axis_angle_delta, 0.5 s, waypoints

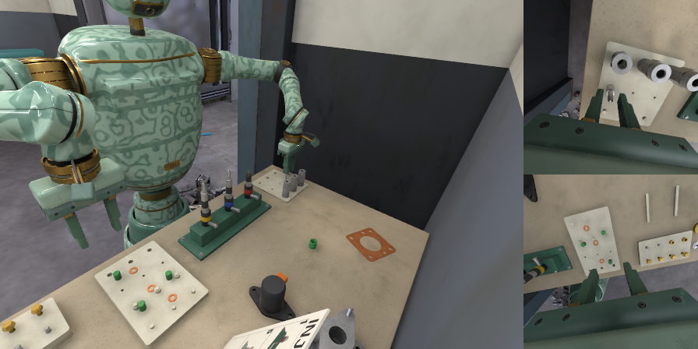R 428 -320 207, 0 0 -100, 1 -100 0, 45. L 409 336 53, 0 0 -100, 0 -100 0, 26. Base. Camera 843 -406 543, -52 68 -52, 77 63 6

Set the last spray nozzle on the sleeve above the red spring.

right position: 0.0 0.0 0.0; rotation: -0.39 0.90 -0.18 0.1
left position: -0.1 -0.1 -2.7; rotation: -0.47 -0.80 -0.37 0.1
base: 0.0 0.0 0.0
